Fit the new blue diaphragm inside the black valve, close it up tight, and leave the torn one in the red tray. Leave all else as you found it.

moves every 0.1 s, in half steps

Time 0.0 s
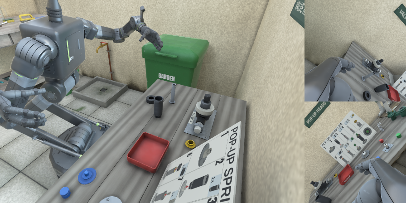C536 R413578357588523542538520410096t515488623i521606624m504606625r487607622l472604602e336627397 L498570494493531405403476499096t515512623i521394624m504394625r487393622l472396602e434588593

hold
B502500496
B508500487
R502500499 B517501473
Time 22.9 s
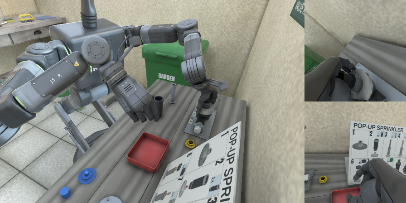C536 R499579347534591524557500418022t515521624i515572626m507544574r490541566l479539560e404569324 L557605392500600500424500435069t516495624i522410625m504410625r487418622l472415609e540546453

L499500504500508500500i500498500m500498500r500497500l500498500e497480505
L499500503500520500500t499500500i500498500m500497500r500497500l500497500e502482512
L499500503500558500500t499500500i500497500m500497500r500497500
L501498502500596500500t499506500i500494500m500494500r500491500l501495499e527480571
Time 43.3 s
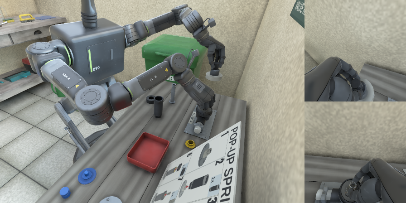C536 R556601392531590532572500430004t515534625i515562626m507543574r490540566l479539559e457575352 L575577435513592463406500465018t515471624i521439626m503439625r488445622l472444609e540538523

Rm500500497r500500497
R498488501t501512496m500500497r500500497l501500497
R498468501m500500497
R484450495i501489497m500500497r500500497l500500498
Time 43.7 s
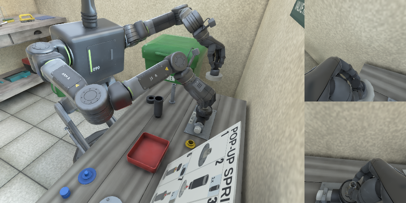C536 R556598392531590532572500430003t515535624i516562625m507544569r491540561l480539555e457574352 L575577435513592463406500465018t515471624i521439626m503439625r488445622l472444609e540538523

R460444488t501511497m500500497r500500497l500500498
R432456478
R409474472m500500497r499501498l500501498e440496444
R399502467500500500500e426510440
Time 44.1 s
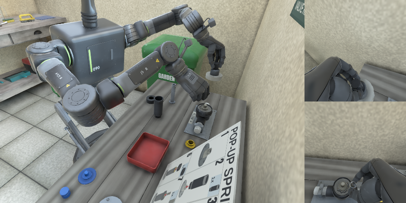C536 R545590388531589532571500430003t515535624i515562625m507544566r490540558l479540553e451572345 L575577435513592463406500465018t515471624i521439626m503439625r488445622l472444609e540538523

R399522467e421522444
R414550473m500501498r500501498l500501499e425538457
R438576482e436548472
R461594489e450554487
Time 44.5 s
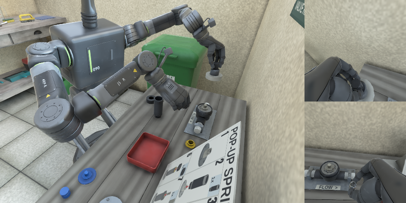C536 R528598382532589532571500430004t515535624i515562625m507545563r490542556l478541551e436578336 L575576435513592463406500465018t515471624i521439626m503439625r488445622l472444609e540538523

R482600495r500502499l500501499e466554498
R494590500e478548505
R498572501e487538506
R498546501e491524505
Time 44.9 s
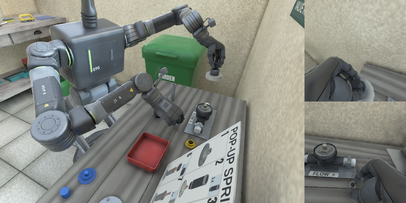C536 R526615382531590532572500430004t515535624i515562625m507545563r490543556l478542551e431588336 L575577435513592463406500465018t515471624i521439626m503439625r488445622l472444609e540538523

R498526501
R498512501
hold
hold
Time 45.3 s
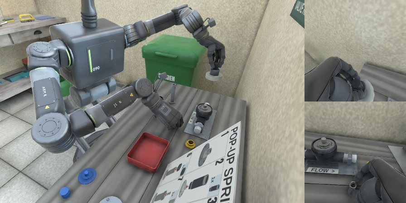C536 R526620382531590532572500430004t515535624i515562625m507545563r490543556l478542551e430589336 L575577435513592463406500465018t515471624i521439626m503439625r488445622l472444609e540538523

Lt501485495i499511496m501504499
hold
hold
hold
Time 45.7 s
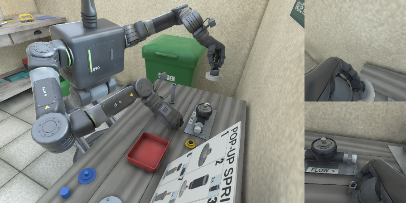C536 R526620382531590532571500430004t515535624i515562625m507545563r490543556l478542551e430589336 L575577435513592463406500465018t514472624i521439626m504439626r488445622l472444609e540538523

hold
R500500500
hold
hold
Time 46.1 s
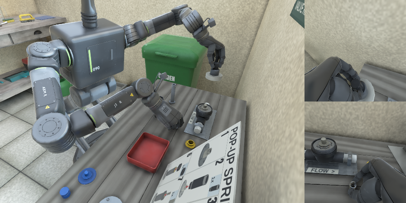C536 R526620381531590532571500430004t515535624i515562625m507545563r490543556l478542551e430589336 L575577435513592463406500465018t514472624i521439626m504439626r488445622l472444609e540538523

hold
R498500501500498500500t500506498i501494498
R498500501500496500500t500501500i500499500
R498498501500494500500t500499500i500501500
R498498501500494500500t500498500i500502500
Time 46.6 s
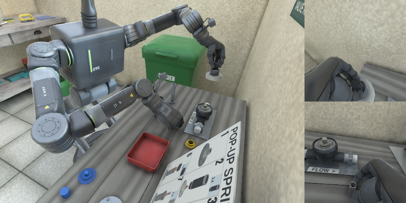C536 R526620382531590532573500431005t515534625i515563626m507545563r490543556l478542551e430589336 L575577435513592463406500465018t514472624i521439626m504439626r488445622l472444609e540538523

R500498500500494500500t500498500i500502500
R499492498t500497500i500503500
R497478499t500493500i500505500m500499504r500498504l500498503
R498458501499502498500t500493500m500498507l500499503
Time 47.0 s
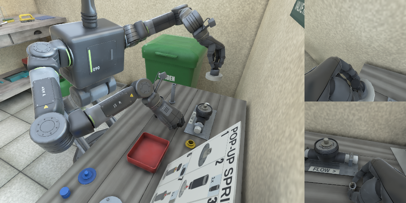C536 R526618381529590533575500434011t515529625i515567626m507544564r490543557l478541551e430588336 L575577435513592463406500465018t514472624i521439626m504439626r488445622l472444609e540538523

R498432501i500502500m499498507r500498507l501498506
R501410502500502500500m499500506l501499503e521450493
R510398505r500500504e530440497
R525400511500502500500m500500502r500500502l500500502e544440507
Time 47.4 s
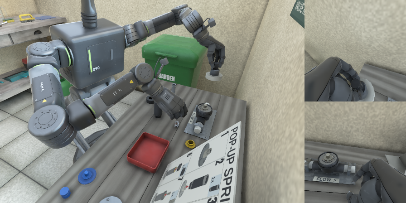C536 R527603382530589533574500433016t515525625i515569626m506543572r490541563l479540556e434580335 L575576435513592463406500465018t514472624i521439626m504439626r488445622l472444609e540538523

R550420518m500501502r500500502
R573442525500502500500
R592468531500502500500r500500501l500500502
R597488534
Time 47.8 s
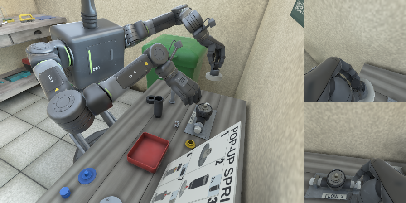C536 R541590386530590533573500432017t515525625i515569626m506544574r490541565l478539558e447572342 L575577435513592464406500465018t514472624i521439626m504439626r488445622l472444609e540538523

R589518530499502498500
R572540523e547508548 Lt502485496i500510497
R542554514499504498500e524518528
R516554503
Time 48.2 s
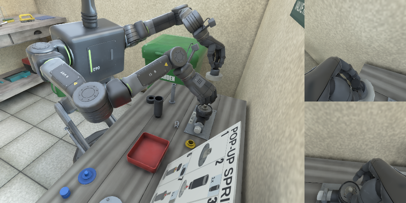C536 R556596391531590532572500431017t515525625i515569626m506544574r490541566l478539559e457573352 L575577435513592463406500465018t514471624i521439626m504439626r488445622l472444609e540538522

R500542500
R497524497502502499500
R496510501
hold
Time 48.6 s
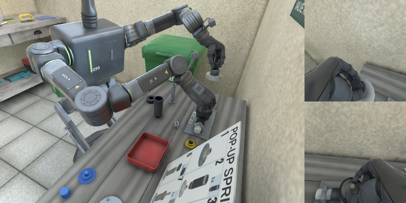C536 R556603391531589532571500430017t515525625i515569626m506544574r490541566l478539559e457576352 L575577435513592463406500465018t515471624i522439626m504438626r488445622l472444609e540538523

hold
hold
Rt500504500i499497500
Rt500506500i500495500
R497498499i500494500
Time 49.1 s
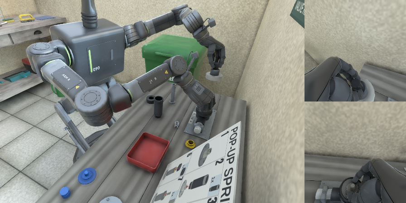C536 R556603392531589532571500430011t515529625i515566626m506544574r490541566l478539559e457576352 L575577435513592463406500465018t515471624i522439626m504438626r488445622l472444609e540538523

Rt500505500i500494500 Lt503485497m500505498
Rt500505500i500494500
Rt500505500i501494500
Rt500505500i501494500
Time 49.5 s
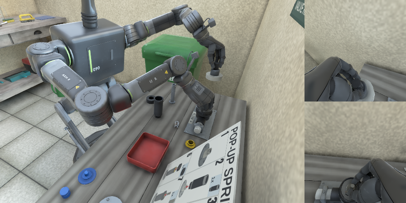C536 R556603391531589532571500430003t515534625i516559626m506544574r490541566l478539559e457576352 L575577435513592463406500465018t516471625i522438626m504439626r488445622l472444609e540538523

Rt500501499i500497499
Rt501505498i501494498m500500499l501500499
Rt501510496i502490496m500500497r500500497l501500498
R498496501t501513496i502489496l501500497
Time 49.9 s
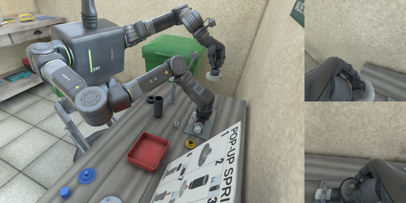C536 R556603391531589532571500430001t515535624i516557625m506544572r490541564l479539558e457576352 L575577435513592463406500465018t516471625i522438626m504439626r488445622l472444609e540538523

R496478501m500500497r500500497
R493456498m500500497r500500497l500500498
R482434489499502498500m500500497l500500498
R464426474m500500497r500500497l500500498
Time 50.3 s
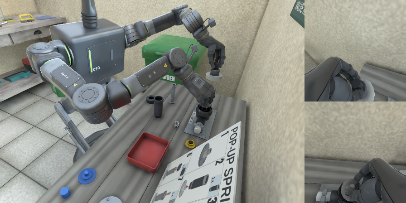C536 R554594390532589532571500429001t515535624i516557625m506544569r490540561l479540555e457573351 L575577435513592463406500465018t516471625i522438626m504439626r488445622l472444609e540538523

R440442456500502500500m500500497l501501498e458472455
R420468442500504500500m500500497r500501497l500501498e437486441
R412488434
R409496433500504500500m500500497r499501498l500501498
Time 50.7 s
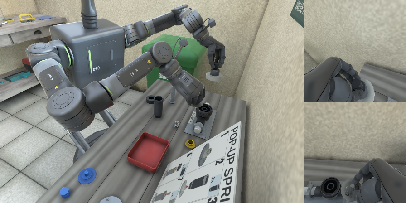C536 R539588378533589531569499428001t515535624i516557625m506544565r490541558l479541553e446570340 L575577435513592463406500465018t516471625i522438626m504439626r488445622l472444609e540538523

R409498433
R409500433501502502500 Lt501485495
R410500435501504502500m500501499r500501499l500501499e404502457
R410500435e400500463
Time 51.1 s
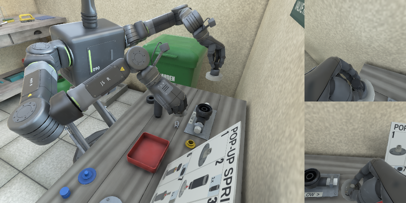C536 R522588365534589530567500426001t515535624i516557625m506545563r490542556l478542551e428573330 L575576435513592463406500465017t515471624i522438626m504439626r488445622l472444609e540538523

R410500435500504500500e395500469
R412504434e393504475
R414518435498504501500e389508483
R420538442e393512493
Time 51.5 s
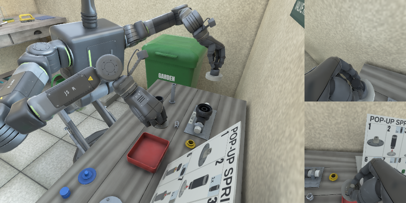C536 R505590352534589529565499424001t515535624i516557625m506545563r490542556l478542551e406573325 L575576435513592463406500465017t515471624i522438626m504439626r488445622l472444609e540538523

R439562454500504500500
R459580469
R478576484
R492558494
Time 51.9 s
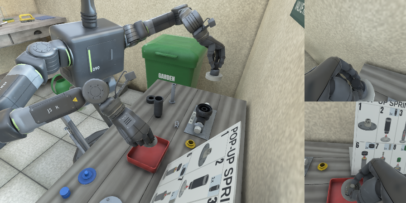C536 R498604346535589529564499424001t515535624i516557625m506545563r490542556l478542551e392578325 L575577435513592464406500465017t515471624i522438626m504439626r488445622l472444609e540538523

R498532501
hold
hold
hold
R500514500 L498498501
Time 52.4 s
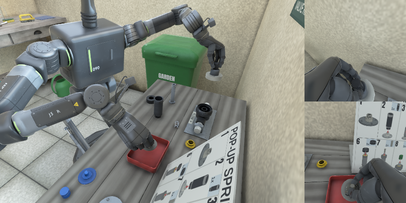C536 R497607346535589529564500423001t515535624i516557625m506545563r490542556l478542551e391580326 L575576435513592463406500465017t515471624i522438626m504439626r488445622l472444609e540538523

R500530500t502512496r500501500
R500544500
R500548500500502500500 Lt500486496
R498544501
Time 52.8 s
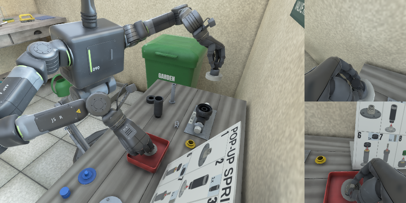C536 R498615346535589529564500423001t515535624i516557625m506545563r490543556l478542551e390583327 L575576435513592463406500465017t515471624i522438626m504439626r488445622l472444609e540538523

R498534501
R498518501
hold
hold
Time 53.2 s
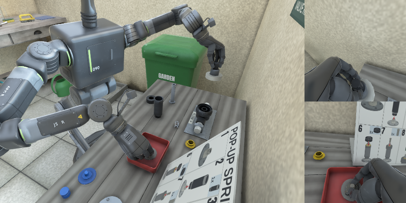C536 R498619346535589528564500423001t516535624i516558626m506545563r490543556l478542551e389585328 L575576435513592463406500465017t515471624i522438626m504439626r488445622l472444609e540538523

R500500500501502502500t501508498i501492497
R500500500501504502500t500503499i500497499e508494498
R499500503500506500500t500499500i500501500
R499500503500506500500t500499500i500501500
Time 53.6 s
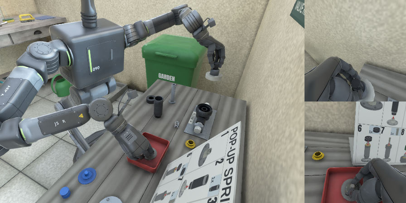C536 R498619346535589528562500421003t515534624i516558626m506545563r490543556l478542551e390585327 L575577435513592464406500465017t515471624i522438626m504439626r488445622l472444609e540538522

R498498501500506500500t500498500i500502500
R498494501i500502500
R499476503500504500500t500494500i499507500m500500502r500499501l500499501
R498452501500506500500t500490500i499510500m500501504r500500503l500500503
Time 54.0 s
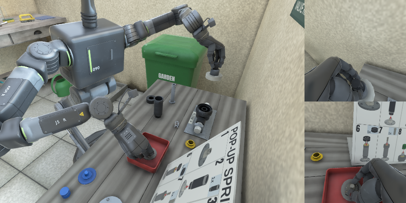C536 R497618346536590527559500419008t515531624i516562626m506545563r490543556l478542551e391585327 L575576435513592464406500465017t515471624i522438626m504439626r488445622l472444609e540538523

R493422498498510501500t500492500m500499505r500499504l500499504
R481404493499516503500m500498507r500497504l501498506
R455404485499526503500r500498504
R431418474499532504500m500499504r500498504l500500502e468452491
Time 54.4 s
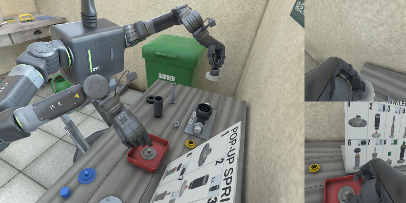C536 R494601344538590522550500413019t515524624i515570626m507543571r490540562l479540557e392578325 L575576435513592463406500465017t515471624i522438626m504439626r488445622l472444609e540538523

R409448466499536504500m500500502r500500502l500500502e442458498 Lt502486496i499511496
R397470460499538504500m500500502r500500502e424466506
R390488458499538504500e410474514
R389496456499538504500r500500502l500499501e406472522
